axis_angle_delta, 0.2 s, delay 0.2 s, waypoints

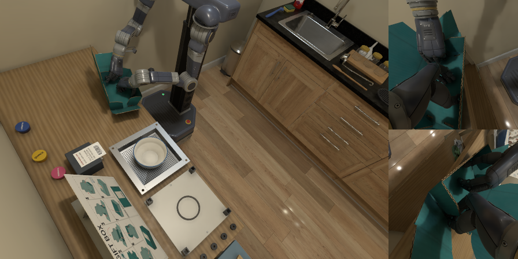R 449 -77 810, 47 -38 -79, 22 92 -31, 1, tips 14 33 124, 20 48 124, 5 50 123, -12 48 120, -28 90 109. L 415 64 800, 0 0 -100, -25 97 0, 42, tips 16 -21 124, 21 -77 126, 4 -78 125, -13 -79 122, -27 -81 109. Base. Camera 866 848 1814, -49 -30 -82, -74 64 21

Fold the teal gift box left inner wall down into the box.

right position: 0.0 0.0 0.0; rotation: 0.01 0.99 0.11 0.8; gripper: 0.0; thumb: 0.3 1.8 -0.6; index: -0.1 -1.3 -0.6; middle: 0.0 0.0 0.0; ring: 0.0 -0.1 -0.1; little: 0.0 0.0 0.0
left position: -2.9 -0.4 0.1; rotation: -0.10 -0.01 0.99 7.0; gripper: 5.1; thumb: 0.0 0.9 0.0; index: 0.0 0.0 0.0; middle: 0.0 0.0 0.0; ring: 0.0 0.0 0.0; little: 0.0 0.0 0.0
base: -0.1 0.1 0.0
